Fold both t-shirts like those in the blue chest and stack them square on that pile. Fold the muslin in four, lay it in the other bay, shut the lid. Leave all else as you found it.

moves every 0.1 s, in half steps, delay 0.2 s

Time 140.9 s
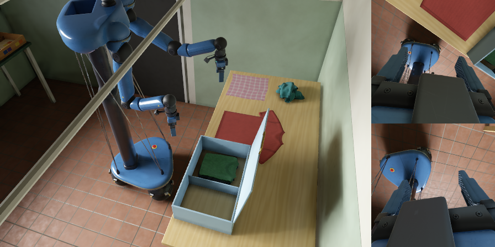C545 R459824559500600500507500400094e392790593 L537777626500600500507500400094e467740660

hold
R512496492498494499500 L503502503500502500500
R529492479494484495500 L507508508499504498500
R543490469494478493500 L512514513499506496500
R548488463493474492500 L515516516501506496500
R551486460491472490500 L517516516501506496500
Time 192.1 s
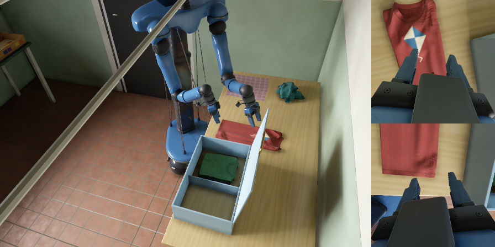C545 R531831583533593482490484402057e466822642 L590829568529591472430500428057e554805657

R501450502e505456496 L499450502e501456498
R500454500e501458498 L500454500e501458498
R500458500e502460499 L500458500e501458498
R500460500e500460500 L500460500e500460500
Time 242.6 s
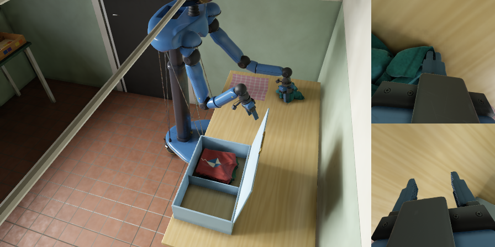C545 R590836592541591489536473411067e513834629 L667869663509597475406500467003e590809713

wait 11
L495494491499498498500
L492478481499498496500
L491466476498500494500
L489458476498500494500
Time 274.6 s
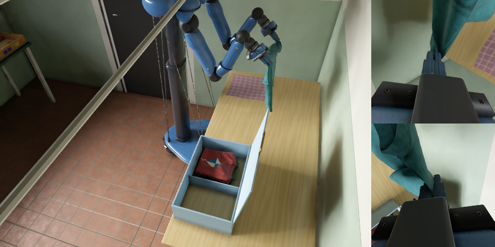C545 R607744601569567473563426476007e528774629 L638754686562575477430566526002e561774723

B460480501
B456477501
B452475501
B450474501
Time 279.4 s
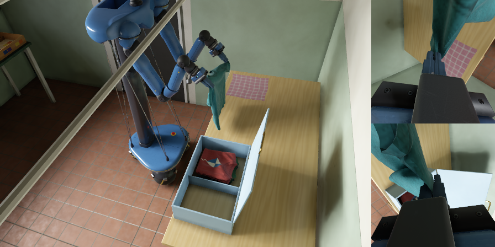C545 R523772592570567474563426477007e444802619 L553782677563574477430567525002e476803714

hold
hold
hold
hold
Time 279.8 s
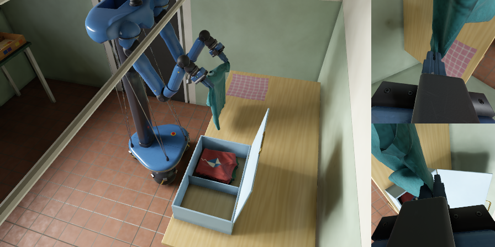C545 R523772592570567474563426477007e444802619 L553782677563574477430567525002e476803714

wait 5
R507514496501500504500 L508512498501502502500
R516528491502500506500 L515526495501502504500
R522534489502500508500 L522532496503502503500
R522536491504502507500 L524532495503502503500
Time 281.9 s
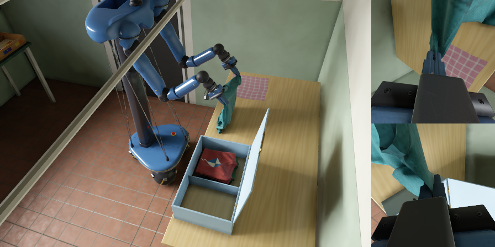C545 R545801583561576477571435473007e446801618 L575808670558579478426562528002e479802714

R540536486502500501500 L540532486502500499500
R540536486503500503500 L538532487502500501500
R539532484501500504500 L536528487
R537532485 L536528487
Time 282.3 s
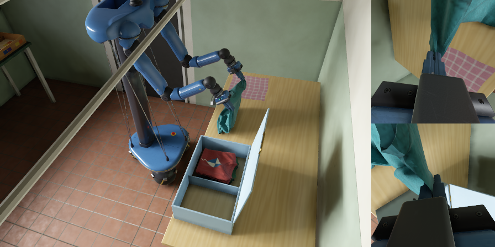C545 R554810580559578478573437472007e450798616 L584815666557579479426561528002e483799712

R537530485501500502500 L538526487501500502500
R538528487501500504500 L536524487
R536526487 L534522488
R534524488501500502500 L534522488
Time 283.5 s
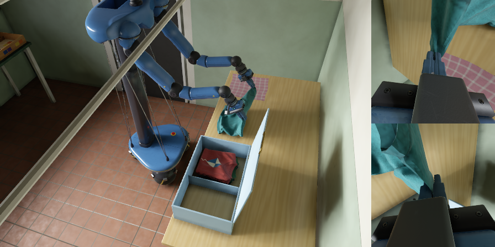C545 R572823573555581479576441471007e465787611 L601827660555581479424559528002e497789707

hold
hold
hold
hold
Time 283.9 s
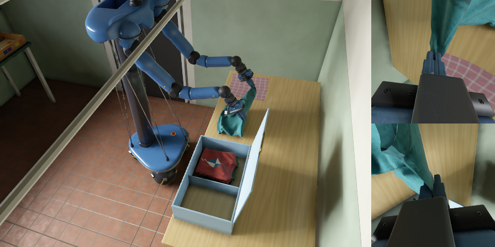C545 R572823573555581479576441471007e465787611 L601828660555581479424559528002e497789707

hold
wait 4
R498498501
R496498501 L496498501 B501500500
R494498502 L494500502 B502500500
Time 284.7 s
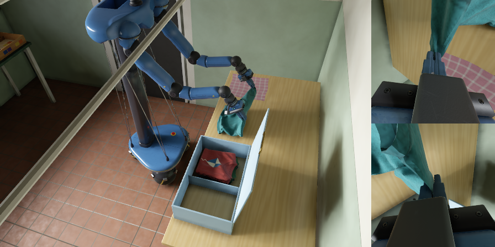C545 R572823573555581479576441471007e465787611 L601827660555581479424559528002e497789707

R494500502 L494500502 B503500500
R492502502 L493500504 B504500500
R490500503 L491500505 B505500500
R488498503 L489500505 B506500500
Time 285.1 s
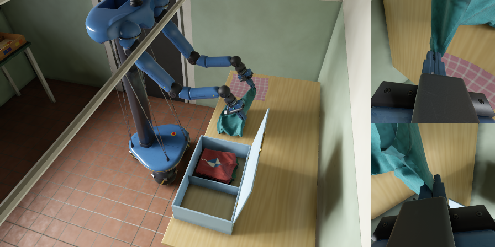C545 R572823573555581479576441471007e465788611 L601827660555581479424559528002e497790707

R487498506 L487500504 B507500499
R485500506 L487500504 B508500499
R485500505 L485498506 B508500500
R485500505 L483498507 B509500500
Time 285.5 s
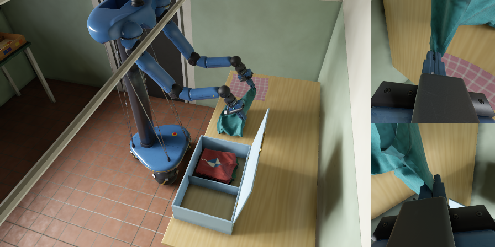C545 R572823573555581479576441471007e465790611 L601827660555581479424559529002e497792707

R481500508 L481500508 B510500500
R479500508 L479500508 B510500500
R479500508 L479500508 B511500500
R478500509 L478500509 B512501499
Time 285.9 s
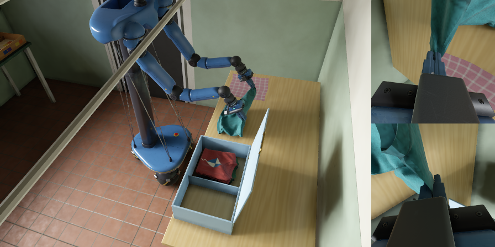C545 R572823573555581479576441471007e466792611 L601827660555581479424559528002e498794707

R478498509 L478500509 B512501499
R478500509500498500500 L476500509 B513500500
R474500510 L474498510 B514500500
R473500508 L474500510 B514500500
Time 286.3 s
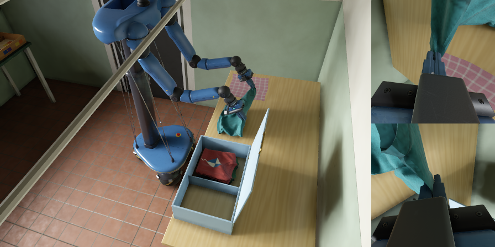C545 R572823573555581479576441471007e466795610 L601827660555581479424559529002e498797707

R473500508 L472500510 B514500499
R472500510 L472500510 B515500499
R470498511 L470500511 B516500499
R470500513 L470500511 B516500500
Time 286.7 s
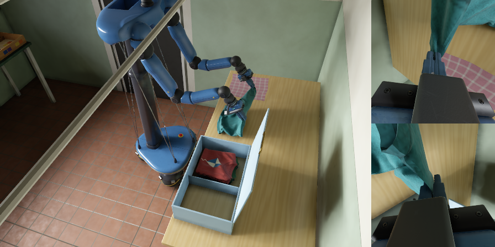C545 R572823573555581479576441472007e467799610 L600827660555581479424559529002e499800707

R472500512 L470500511 B516501500
R470500511 L470500511 B516501500
R468498512 L469500513 B516500499
R468498512 L469500513 B517500499
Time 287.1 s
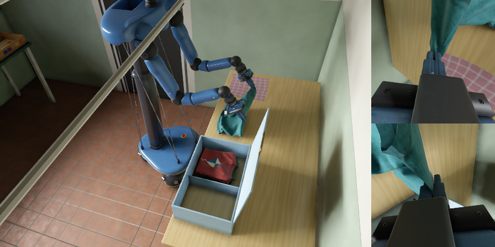C545 R572823573555581479576441472007e468802610 L601827660555581479424559529002e500803707

R468500512 L468498512 B517500499
R470500511 L468500512 B517500500
R470500511 L468500512 B517500500
R468500512 L469500513 B517501500
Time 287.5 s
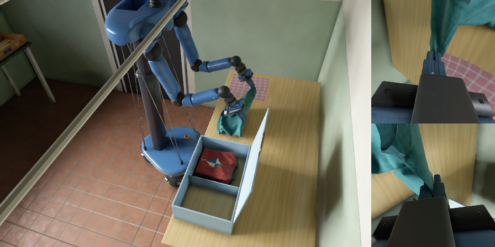C545 R571823573555581479576441471007e469805609 L600827660555581479425559529002e501806707

R469500513 L469500513 B517501499
R469500513 L469500513 B517500499
R468498512 L469500513 B517500499
R469500509 L470500511 B516500500
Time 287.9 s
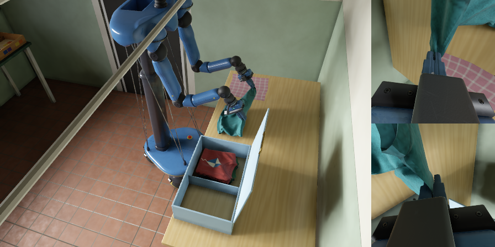C545 R572823573555581479575441471007e470807609 L601827660555581479425559529002e502808708

R470500511 L470500511 B516500500
R470498511 L468500512500498500500 B516500499
R470500511 L470498511 B516500499
R472500510 L472500510 B515501500
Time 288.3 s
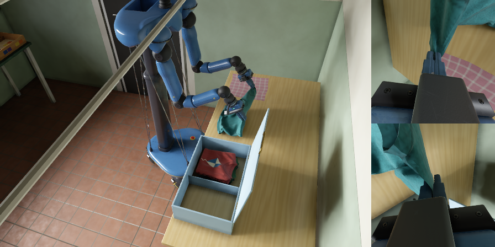C545 R572823573555581479576441471007e470809608 L601827660555581479425559529002e503809708

R474500510 L472500510 B515501500
R474500510 L474498510 B514500499
R474498510 L474500512 B514500499
R474500510 L474500510 B513500500
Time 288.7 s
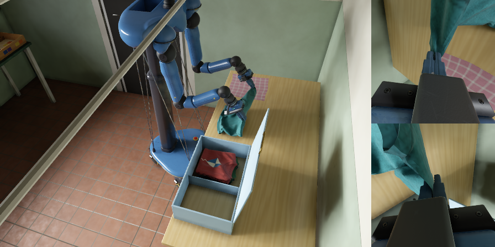C545 R572823573555581479575441471007e471810608 L601827660555581479424559529002e504810709

R476500509 L476500509 B513500500
R478500509 L478500509 B512500500
R479498508 L478500509 B512500499
R479498508 L479500508 B511500499
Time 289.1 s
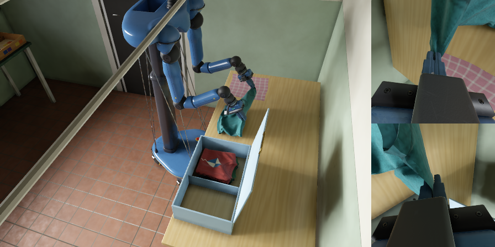C545 R572823572555581479575441471007e471810608 L601827660555581479424559529002e505811709

R481500506500498500500 L481500508 B510500500
R481500506 L481498508 B509501500
R483498507 L483498507 B509500500
R485498506 L485500506 B508500500
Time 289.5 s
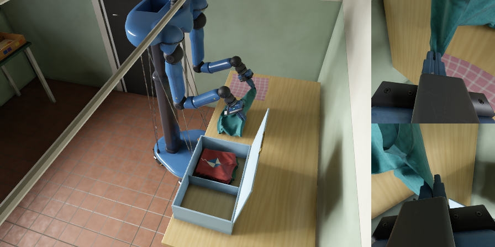C545 R572823572555581479576441472007e471811608 L601827659555581479424559529002e505811710

R487500504 L487500506 B507500500
R488500503 L487500504 B506500499
R488500503 L488500503 B506500500
R490500503 L490498503 B505500500
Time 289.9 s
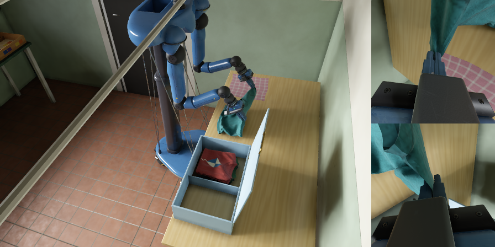C545 R572823572555581479576441472007e471811608 L601827660555581479424559529002e506811711

R492498502 L493498504 B504500500
R495498504 L495500504 B503500500
hold
R498500501 L498500501
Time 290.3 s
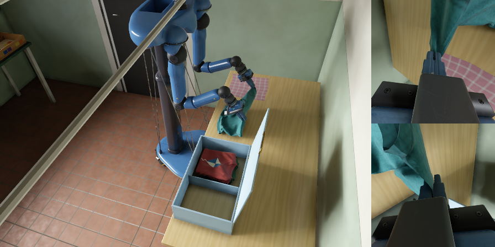C545 R572823572555581479576441472007e471811607 L601827659555581479424559529002e506810711

hold
hold
hold
hold
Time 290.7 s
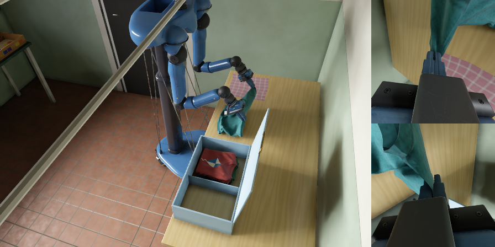C545 R572823572555581479576441472007e471811607 L601827659555581479424559529002e506810711

hold
hold
hold
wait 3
R513504494501500502500 L512504497501500502500
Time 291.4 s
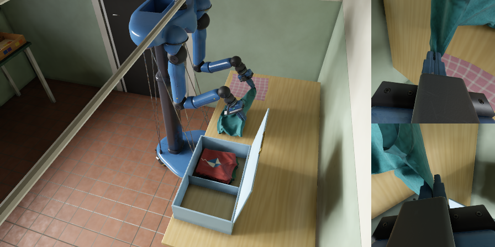C545 R572823572555581479576441472007e471811607 L601827659555581479424559529002e506810711

R526510490501500504500 L525508493501500504500
R533512486501500504500 L532512488503500503500
R535514485501500504500 L534514488503500503500
R537516485504500505500 L536514487502500506500
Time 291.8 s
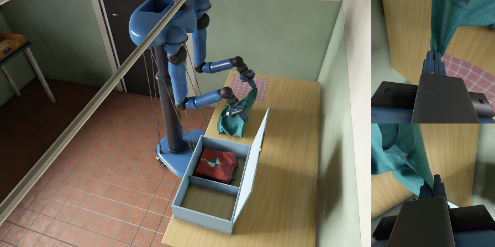C545 R575825571554582479577443471007e474811606 L604829658554582479423557529002e509811710

R537516485504500505500 L536516487502500506500
R537518485502500506500 L536518489502500506500
R539522484502500506500 L538520489502500506500
R541522484502500506500 L538520487504500505500
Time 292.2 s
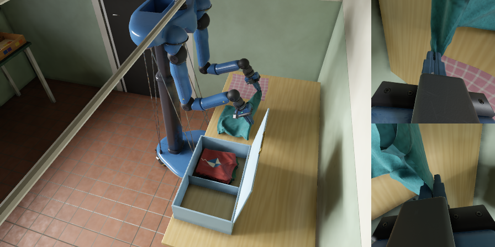C545 R584829567550584481579446470007e483810603 L612833655550584481421554530002e517811705

R539522484502500506500 L538522487504500505500
R539524484502500506500 L538522487502500506500
R537526485504500505500 L536524489502500506500
R538526487504500505500 L536524489504500505500
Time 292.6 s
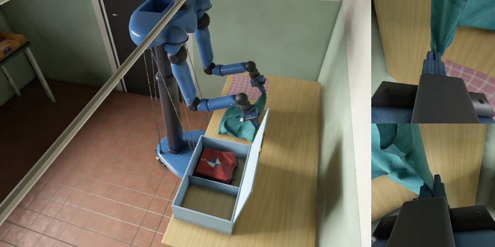C545 R593834564546587482581451469007e493808600 L621837652546587482419550531002e525810700

R536528487501500504500 L534524488504500505500
R534528488501500504500 L532526488502500506500
R531528487502500506500 L531526491502500506500
R530526487502500506500 L529524492501500504500
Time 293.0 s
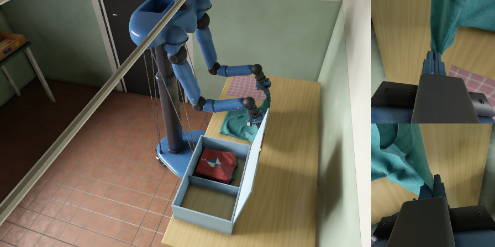C545 R601840561543589484583454469007e502806597 L629843650542589484417545532002e534807696

R526526490501500504500 L526524490501500504500
R524526491501500504500 L523522493501500504500
R521522492 L521518494503500503500
R511512495501500502500 L512512497
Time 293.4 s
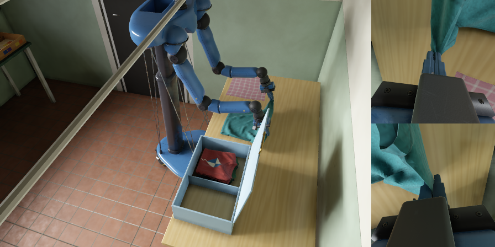C545 R608847558539591485585458468007e509803594 L635849647539591485415542532002e540805693

hold
R500498500
hold
hold
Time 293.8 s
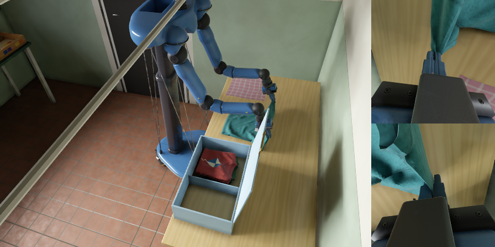C545 R610849557538592486586460468007e513801593 L637851647538591486415541533002e544804691

hold
L502500501
hold
hold
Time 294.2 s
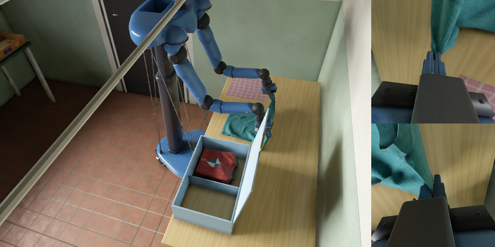C545 R610849557538591486586460468007e513801593 L637851647538591486415541533002e544804691

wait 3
R500498500
Re500508500 Le500508500
Re500518500 L500498500e502518499
Re502526499 Le504524499
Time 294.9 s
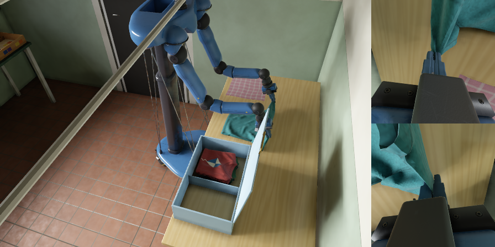C545 R610849557538591486586460468007e513801593 L637851647538591486415541533002e544804691

R499496498e504528499 Le504528499
Re504532499 Le506532498
Re506534498 Le506534498
R500500500e506534498 Le506534498
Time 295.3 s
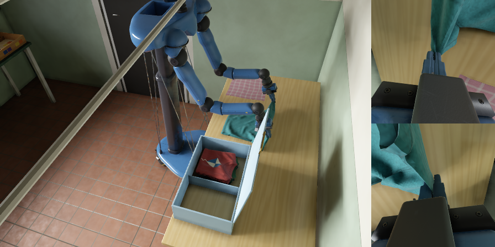C545 R610849557538591485586459468007e513806592 L637851647538591486415541533002e544809691

Re506530498 Le508530498
Re506526498 Le506526498
Re504518499 L498502501e504520499
R500500500 Le502512499
